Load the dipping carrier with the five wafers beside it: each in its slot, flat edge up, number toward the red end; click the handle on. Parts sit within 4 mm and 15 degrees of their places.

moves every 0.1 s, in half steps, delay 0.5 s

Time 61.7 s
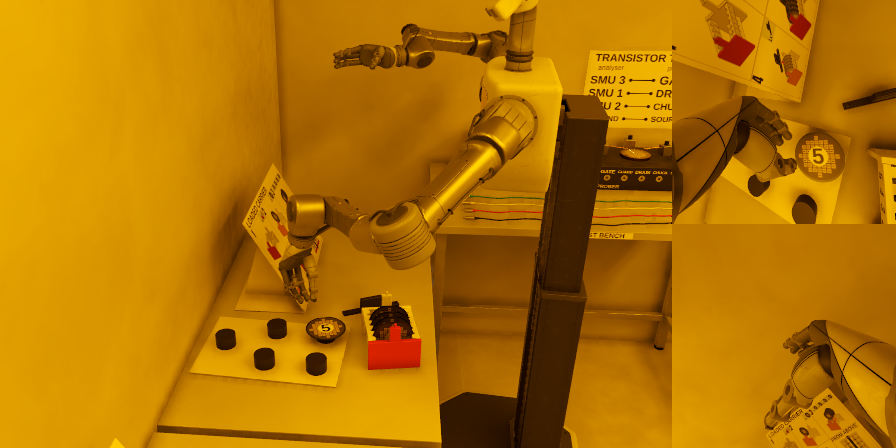C526 R509611746445508417416496555103t509490633i525612635m507613635r489613631e630619818 L477724605528587459558451435029t515472634i526427635m507427635r489457571e528648537

hold
hold
L498512504
L497528508
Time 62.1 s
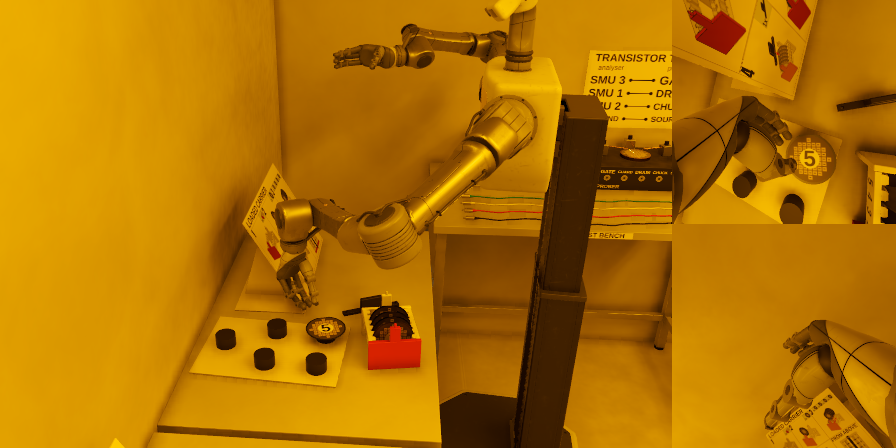C526 R509611746445508417416496555103t509490633i525612635m507613635r489613631e631619818 L478728607540581457555442441029t515472634i526427635m507427635r489457571e522651544

L497544508
L500550502
L506546495
L509534491t500499500i500502500m500501500
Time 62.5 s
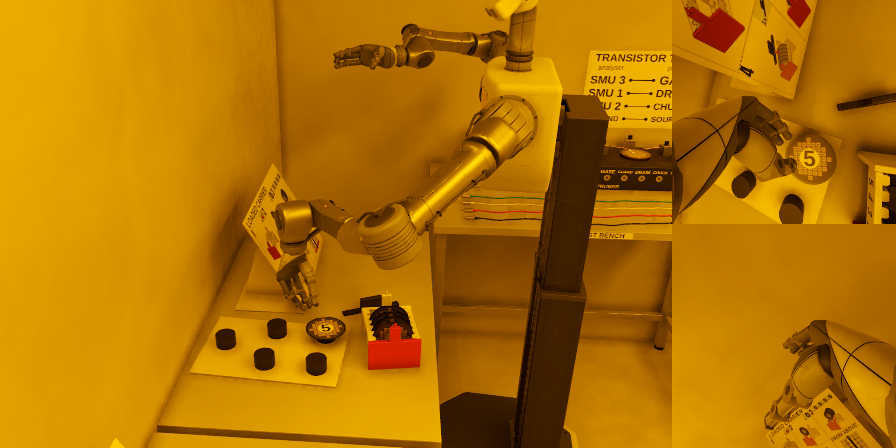C526 R509611746445508417416496554103t509490633i525612635m507613635r489613631e631619818 L477729607540581457555441441029t515472634i526427635m507427635r489457571e522652544

L511520489t501496500i500505500m500504500
L511508491
L507502493t501496500i500505500m500504500
Lt500497500i500505500m500504500
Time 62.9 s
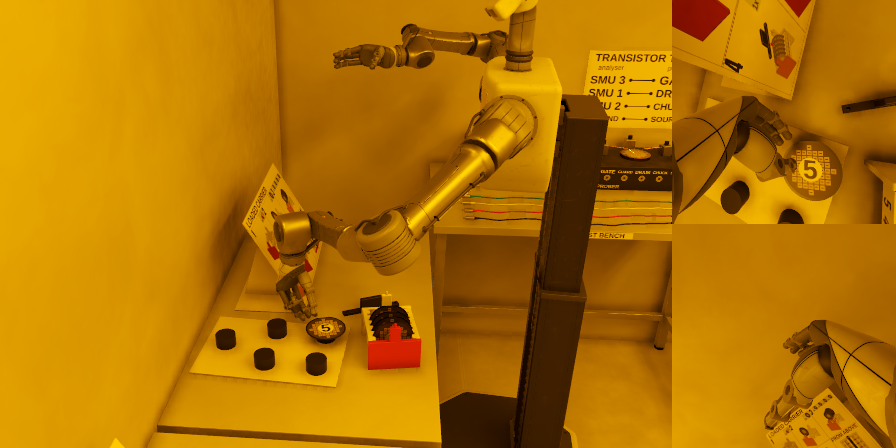C526 R509611746445508417416496554103t509490633i525612635m507613635r489613631e630619818 L477738608540581457555441441029t515472634i526427635m507427635r489457571e522657547

Lt500497500i500505500m500504500
Lt500497500i500505500m500504500
Lt501497500i499505500m500504500
Lt501497500i499505500m500504500
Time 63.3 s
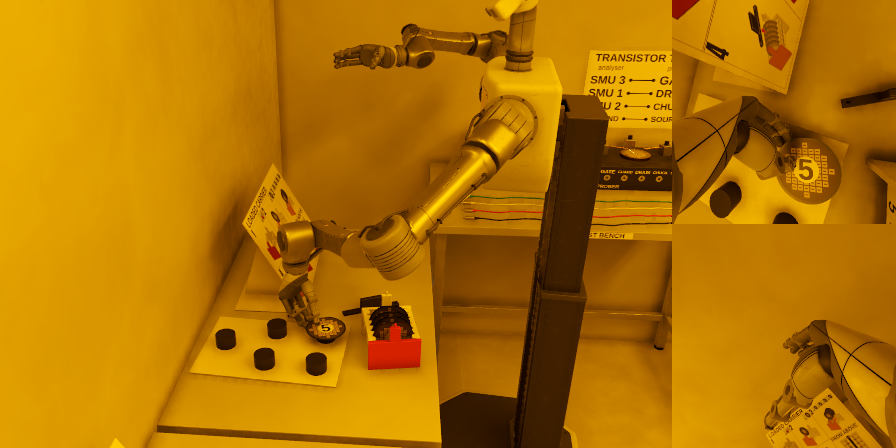C526 R509611746445508417416496554103t509490633i525612635m507613635r489613631e631619818 L479743606540581457555441441022t515469634i526431635m507430635r489457571e524659547

Lt501496500i500506499m500505500
Lt500501500i500500499m500505500
Lm500505500
Lm500505500
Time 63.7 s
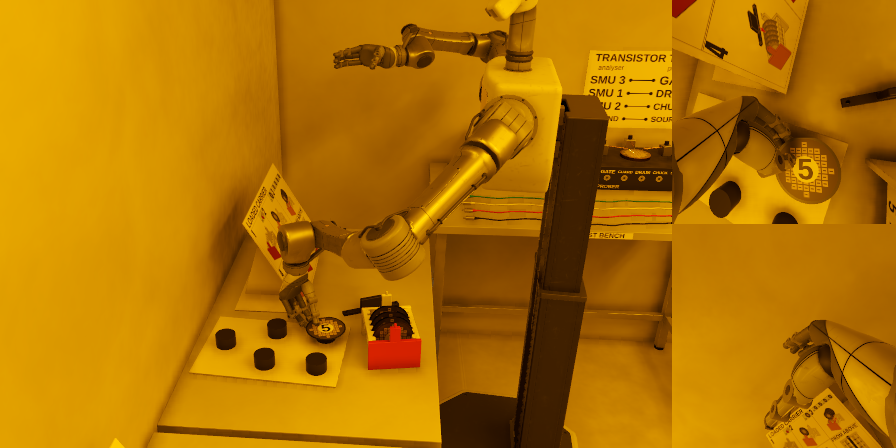C526 R509611746445508417416496554103t509490633i525612635m507613635r489613631e630619818 L479743606540581457555441441013t516465634i526437636m507435635r489457571e524659547

Lt500496499i500502500m500500499
L502498498t501490498i499504499m499501498r500499497
L502486498t501490498r500500497
L502470500t500493498r500500497
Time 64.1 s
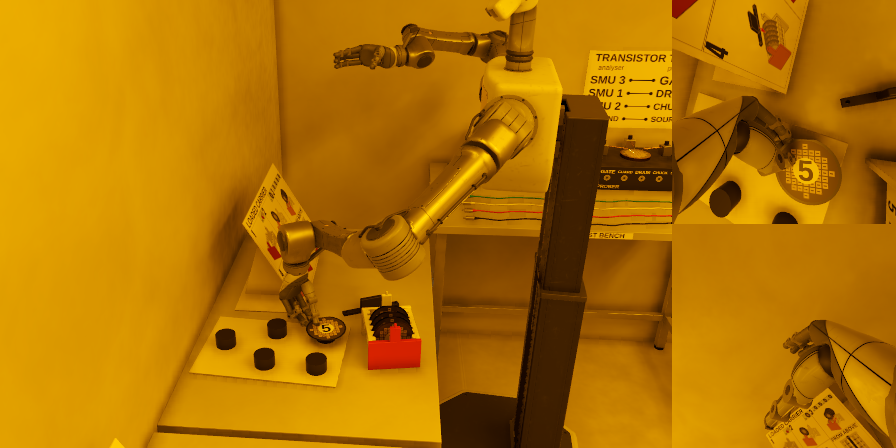C526 R509611746445508417416496554103t509490633i525612635m507613635r489613631e630619818 L479743606540581457555441441008t516465634i526440635m507441635r489457571e524659547

L502444500t500495499m500503499r500500497
L502422498t499497499r500500497e489452485
L506410495506504497500t499498500r500500497
L513408491516508495500t499499500i500501500r500499497
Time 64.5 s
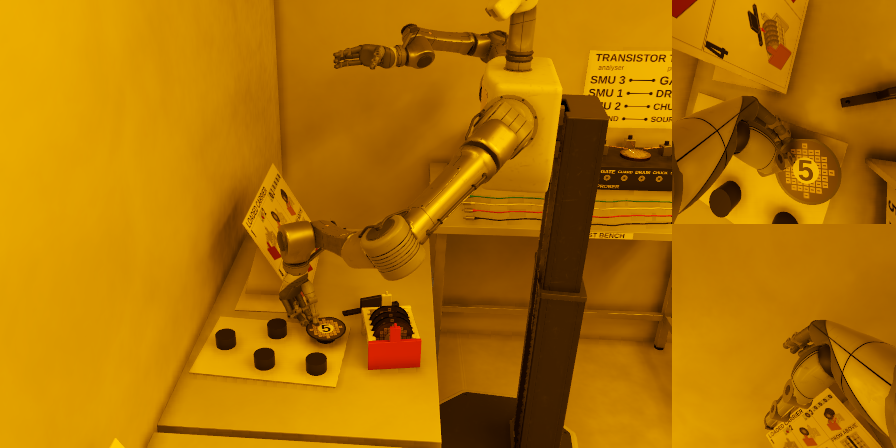C526 R509611746445508417416496554103t509490633i525612635m507613635r489613631e630619818 L479743606540581457555441441006t516463634i525440635m507442635r489456570e524659547

L521414486525512490500t499498499
L531424483531516487500t499497499i500502500r500499498
L537434483535516487500t499497499r500499498
L541440484535516489500t498498500m500501500
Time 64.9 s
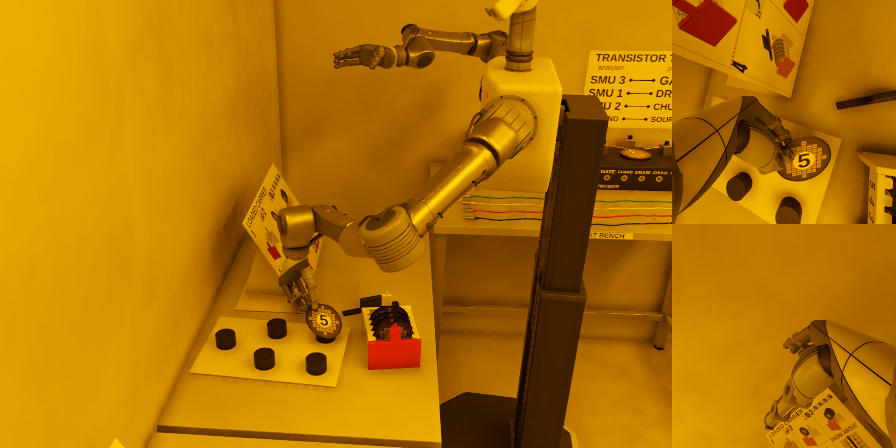C526 R509611746445507417416496554103t509490633i525612635m507613635r489613631e630619818 L479732606540581457555442440000t517459633i525442634m506444634r489456566e523653544

L547446486535516489500t498498500r500499499
L553452485535518487500t498497500m500502500
L559460487537518487500t498497499i500502500
L563464488537518489500t498496499
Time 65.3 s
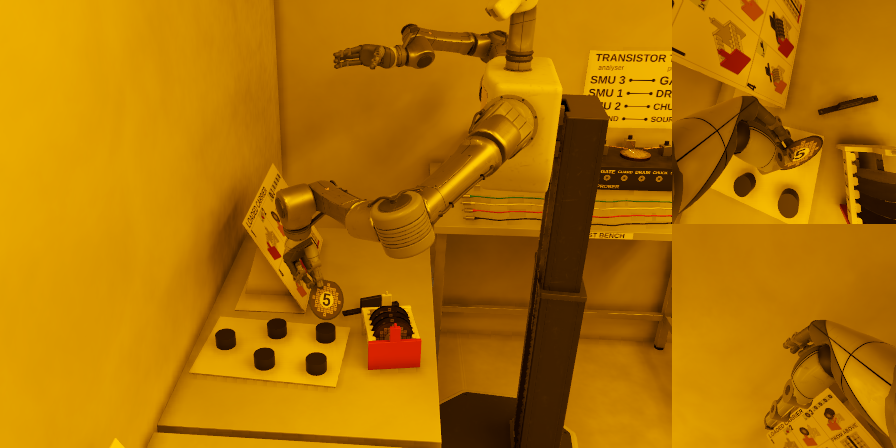C526 R509611746445507417416496554103t509490633i525612635m507613635r489613631e631619818 L484713604541586469545451425000t517458633i525443634m506444634r489455563e527641535

L569470488535518491500t498496499i500503499m500503499
L573478489535518491500t498496499
L576488491533516491500t498496499i499503499
L574500493531516491500t498495498
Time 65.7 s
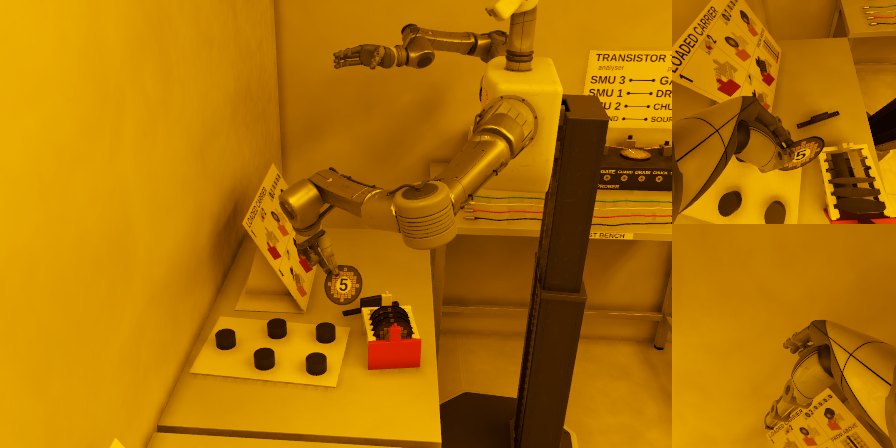C526 R509611746445508417416496554103t509490633i525612635m507613635r489613631e630619818 L494702602545588485531469410000t517458634i525443635m507444634r489454561e537632527

L552514495521512492500t498495498
L530522495512506495500t498495498
L512516499506502497500t498495499
Lt498495499
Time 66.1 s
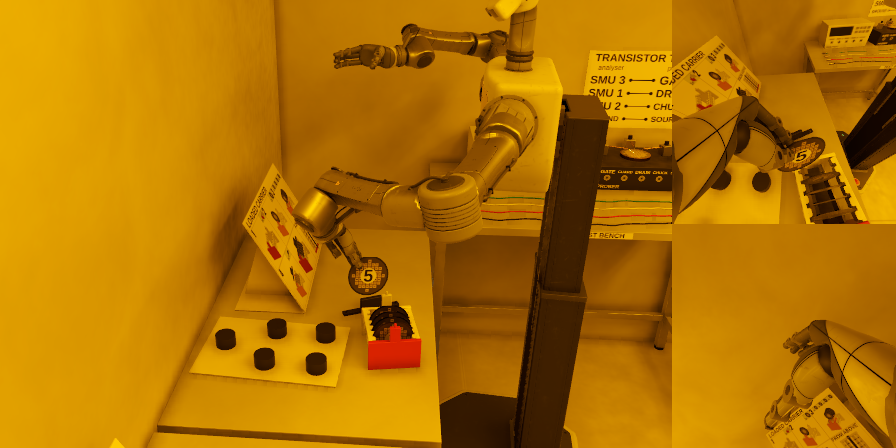C526 R509611746445508417416496554103t509490633i525612635m507613635r489613631e630619818 L509697600549587501517492402000t517458634i526444635m507445634r489454561e547626521

Lt498495499
Lt498495498i500503499m500503499
L502502500500500498500t498495498
L502516500499502494500t498495498
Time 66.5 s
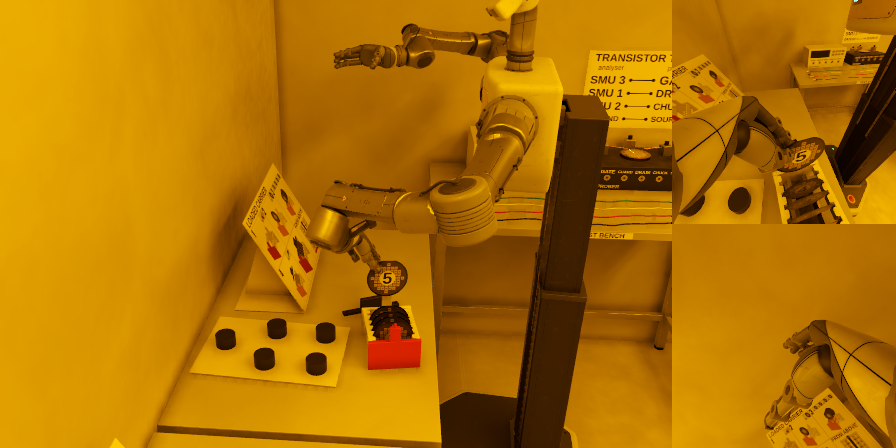C526 R509611746445508417416496554103t509490633i525612635m507613635r489613631e630619818 L518700600553584509510504401000t517458634i525444635m507445634r489454561e552626518

L500534502501506488500t498495498
L498560502502508482500t498495498e470568523
L496578502504508478500t498494498e463582533
L498578502503506484500t498494499
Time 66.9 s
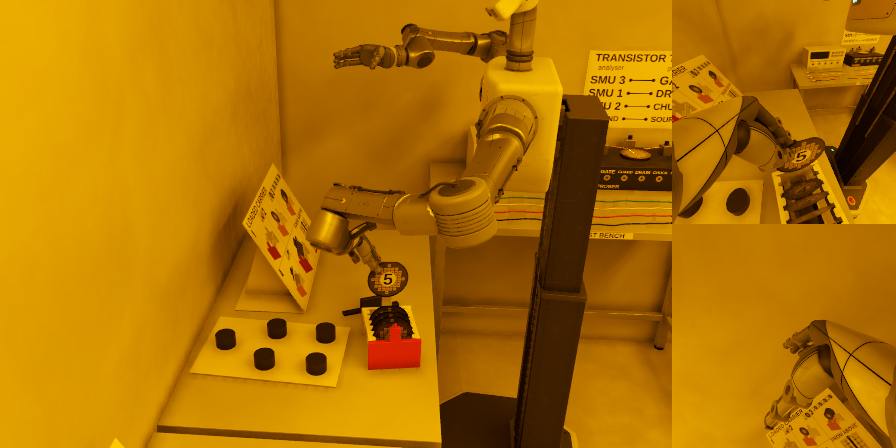C526 R509611746445508417416496554103t509490633i525612635m507613635r489613631e630619818 L518700600553584509510505401000t517458634i525444635m507446635r489454561e552627518

L502568502501504494500t498494499
L504558502t498494498
L504552500t498495498
L504540500t498495498
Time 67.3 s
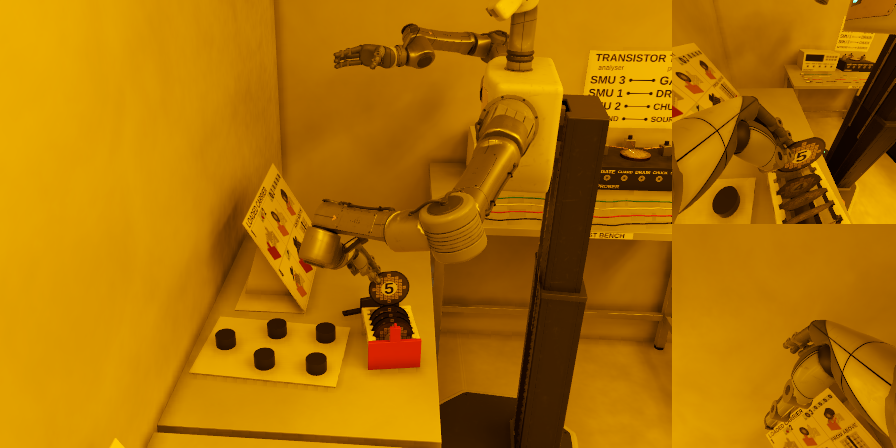C526 R509611746445508417416496554103t509490633i525612635m507613635r489613631e630619818 L518710600562578508506505400000t517459634i526445635m507446635r489454561e548636521

L504528500t498495498
L502512500t499494498
Lt499494498
Lt499495498m499503498
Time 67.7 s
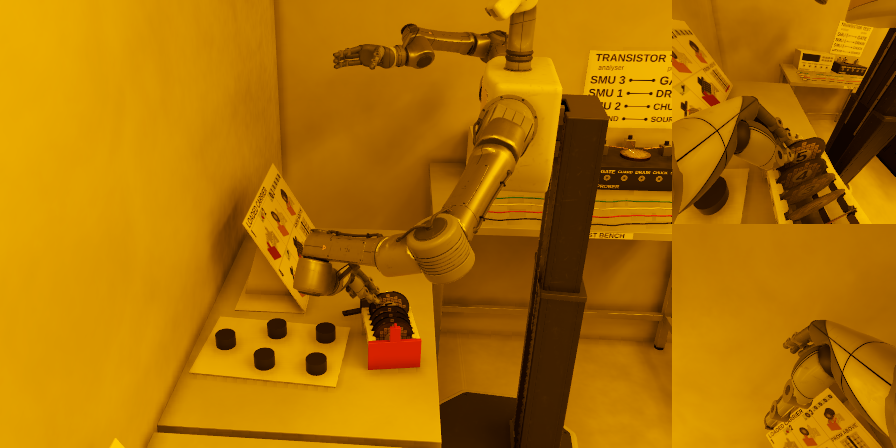C526 R509611746445508417416496554103t509490633i525612635m507613635r489613631e630619818 L518724601567574508504507400000t517458634i526445635m507446635r489454561e545649526

Lt499495498i499503499
Lt499496499i499502499m500502499
L500500498t500498500i500501500m500501500
L500502498t500500501i500499500m501499500
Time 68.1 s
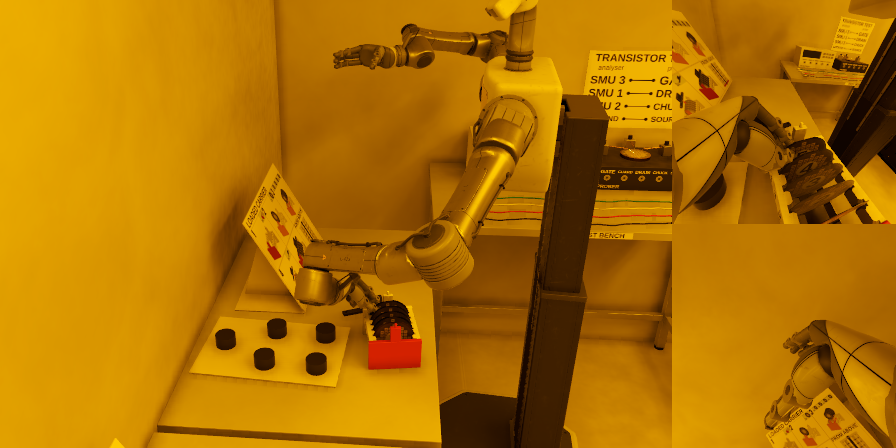C526 R509611746445508417416496554103t509490633i525612635m507613635r489613631e630619818 L518729601567574507504506400000t517459634i526445635m507446635r489454561e545653528

L502500500t500501500m500499500
Li500499500m500499500
L502498502t500501499i500498500m500499500
L502496504t500502500i500497500m500498500
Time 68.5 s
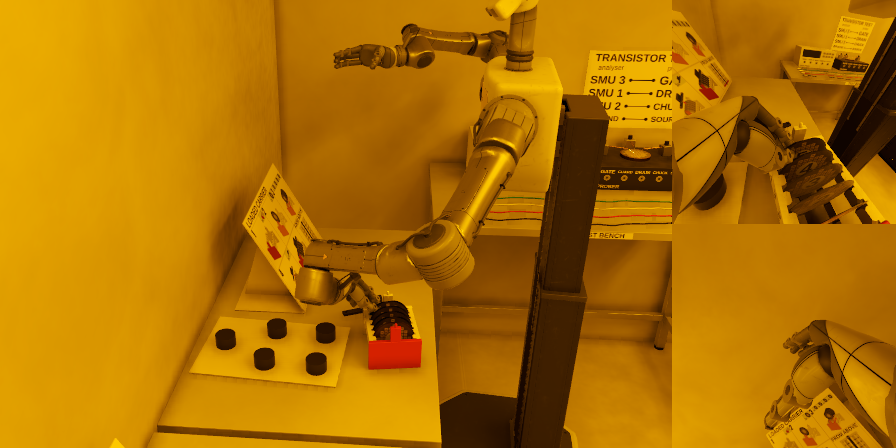C526 R509611746445508417416496554103t509490633i525612635m507613635r489613631e630619818 L518729600567574507504506400000t517459634i525445635m507446634r489454561e545653528

L498490502t500502500m500498500
L492480501i500496500m500495500r500501504
L488460499m500495500r500502507
L484440503500500498500t500499501i500497501m500496501r500502507
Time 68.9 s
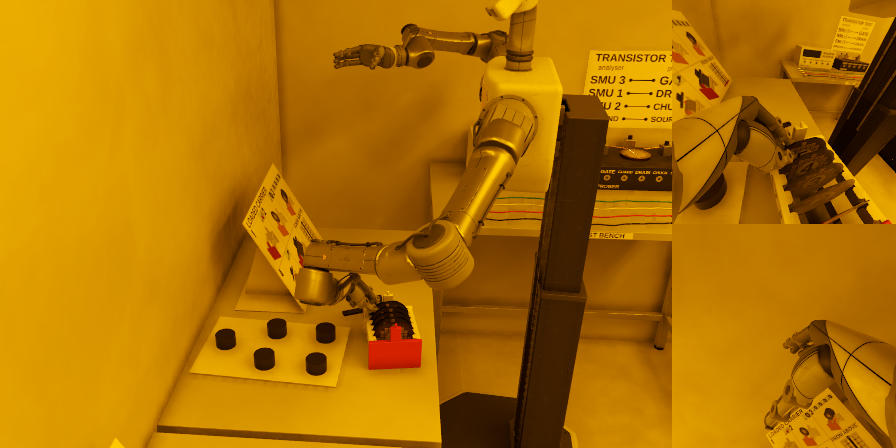C526 R509611746445508417416496554103t509490633i525612635m507613635r489613631e630619818 L518729600567574507504506400000t517460634i525444635m507445635r489454561e545653528

L483434518504496498500r500501505
L487444535508490497500t500502500i500497500m500496500r500500503
L493476561512480495500t499506500i500494500m500493500r500500502e493508507
L497510585511474493500t499509500i500491500m500491500e493532515
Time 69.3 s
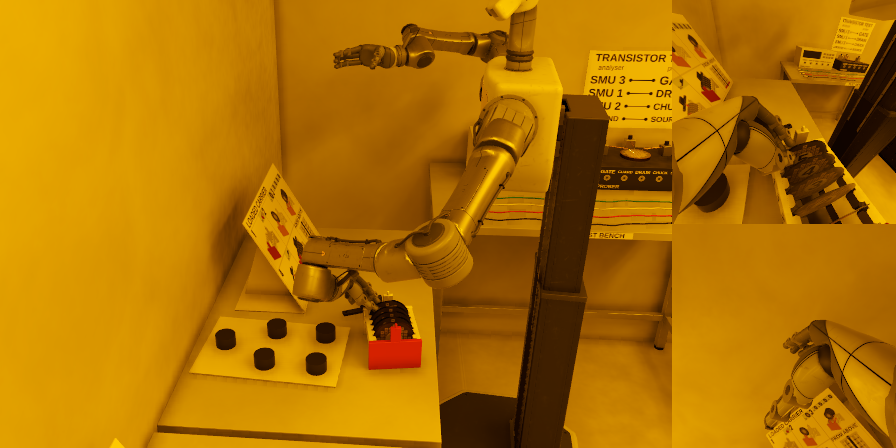C526 R509611746445508417416496554103t509490633i525612635m507613635r489613631e630619818 L517726601566574507504506400005t516462634i525440635m507441635r489455564e544652528

L506536594506474495500t499508500i500492500m500492500e496546520
L514550591500474498500m500496500e498548522
L519562579494478501500e498544522
L522568562492482503500e498542522
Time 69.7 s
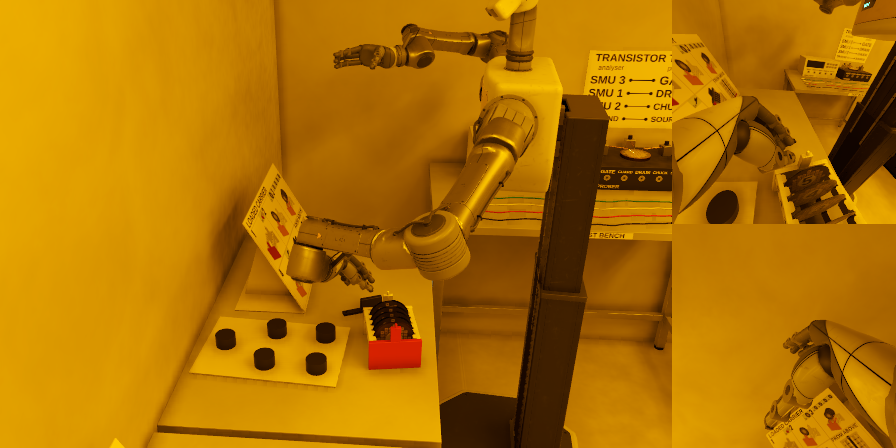C526 R509611746445508417416496554103t509490633i525612635m507613635r489613631e630619818 L513714607567573513509509401010t516463635i525437635m507436635r489456570e543648527

L517554539494488503500
L512538519496494502500
L505520506
L502508500
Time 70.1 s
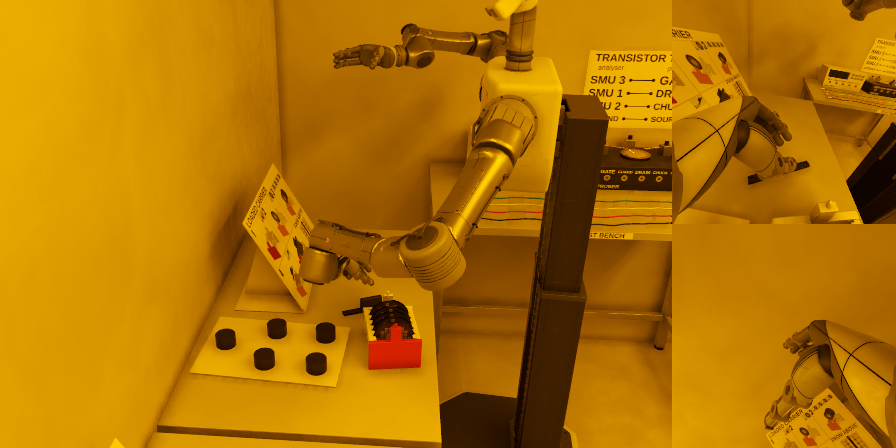C526 R509611746445508417416496554103t509490633i525612635m507613635r489613631e630619818 L514721624566570526525512404027t515471635i525428635m507428635r489456571e542655531

hold
hold
L502508500497500506500
L502522500495500510500
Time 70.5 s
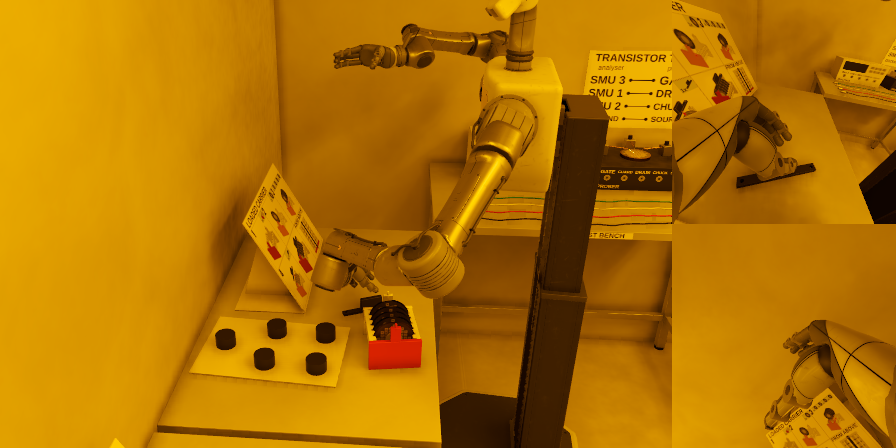C526 R509611746445508417416496554103t509490633i525612635m507613635r489613631e630619818 L517733634564572528534507406028t515471634i525428635m507428635r489456571e541662534

L504538502497500512500
L504550502497500510500t501497500i500501500m500502500
L502548500t501494500i500504500m500505500
L502534498t501494500
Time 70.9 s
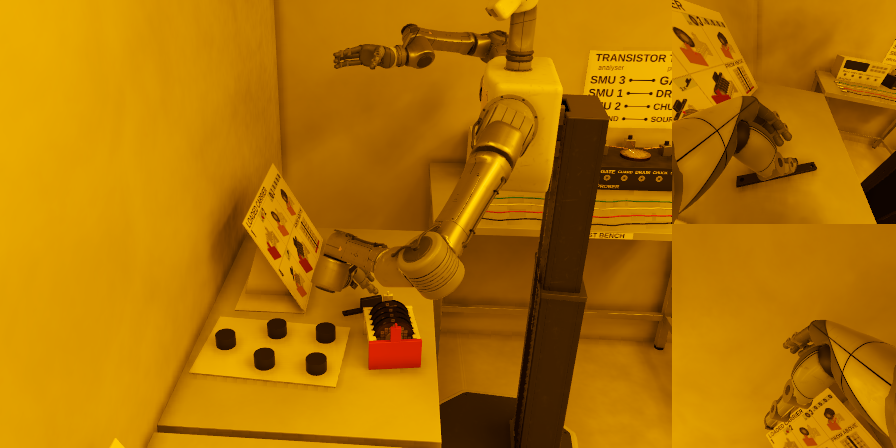C526 R509611746445508417416496554103t509490633i525612635m507613635r489613631e630619818 L517733634563572528534507406028t515471634i525428635m507428635r489456571e541663534

L504516498500500502500t501495500i500504500m500505500
Lt501495500i500504500m500505500
Lt501496500i500504500m500505500
Lt501496500i500505500m500505500
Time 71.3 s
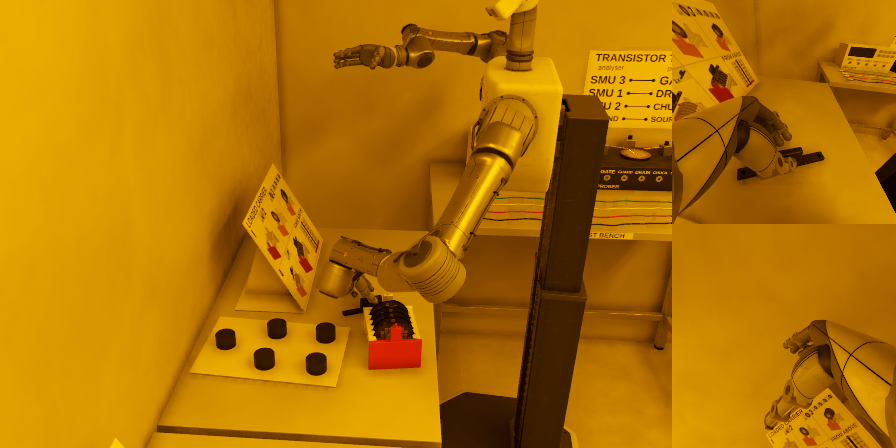C526 R509611746445508417416496554103t509490633i525612635m507613635r489613631e630619818 L517741634558577526533507406027t515471634i525428635m507428635r489456571e542666536

Li500505500m500502500
Lt500500499i500505500m500500499
Lt501495499i500501500m500503499
L500496498t501489497i499502499m499505498r500500498
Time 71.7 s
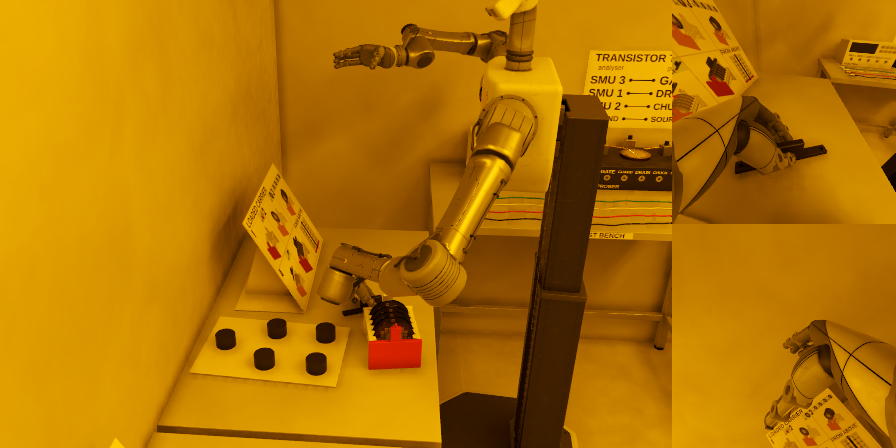C526 R509611746445508417416496554103t509490633i525612635m507613635r489613631e630619818 L517746634557578526533507406012t516463634i525433635m507435635r489456571e543668537

L500480498t502483495i499504497m499507497r500500497
L502460500t502484495i499507497m499507497r500500497
L510446505498508504500t501485495m500508497r500500497
L519438508497518506500t501486495r500500497e475462492
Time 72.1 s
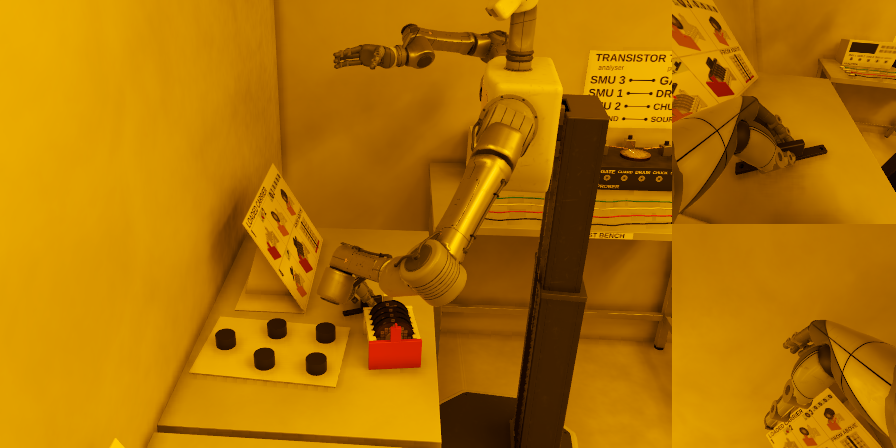C526 R509611746445508417416496554103t509490633i525612635m507613635r489613631e630619818 L517746634557578526533507406010t516463635i526438636m507437635r489456571e543668537

L529446511495528508500t501485495r500500497
L533458515493534509500t501485495r500499497
L533466515493538509500t501485495r500499497
L531468511493538509500t501485495r500499497
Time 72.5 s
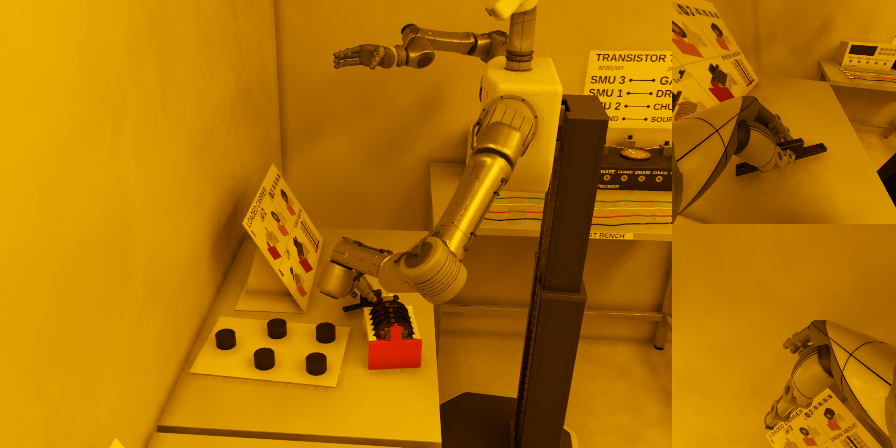C526 R509611746445508417416496554103t509490633i525612635m507613635r489613631e630619818 L517740634557578526532507406007t517461634i526437635m506438635r489456568e543666536

L533468505493538507500t501485495r500499497
L530470501490538505500t501486495m499508496
L526470498490540505500t501486495r500499499
L526472494492540503500t501485495r500499499
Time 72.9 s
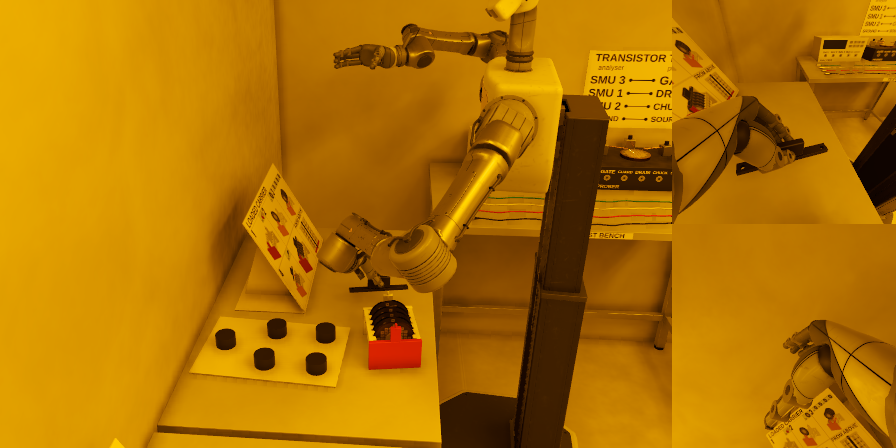C526 R509611746445507417416496554103t509490633i525612635m507613635r489613631e630619818 L523730636555583510511504401007t517461634i526437635m507438636r489456564e537659535

L523472490492540501500t501485495
L521474486492538501500t501485495
L516474480492538499500t501485495
L514476475492540497500t501485495
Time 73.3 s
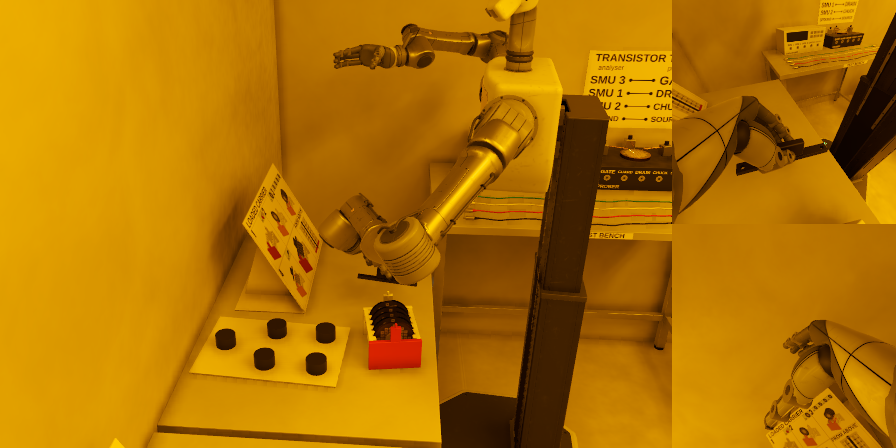C526 R509611746445508417416496554103t509490633i525612635m507613635r489613631e630619818 L529724636550586489483498401007t517461634i526437635m507438635r489455561e530657539

L511478469492540497500t501485495
L509478465492540495500t501485495
L506480459493538493500t501485495
L502482456495538492500t501485495
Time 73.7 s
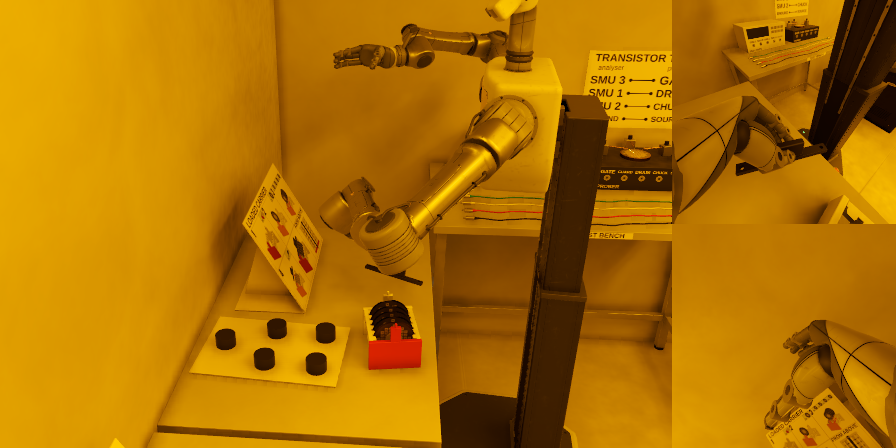C526 R509611746445507417416496554103t509490633i525612635m507613635r489613631e630619818 L532719634544586473459493409007t517461634i526437635m507438635r489454560e523655545

L500484450495540490500t501485495
L497484444495540488500t501485495
L495486438497538488500t501485495
L490486435499538488500t501485495e494476497
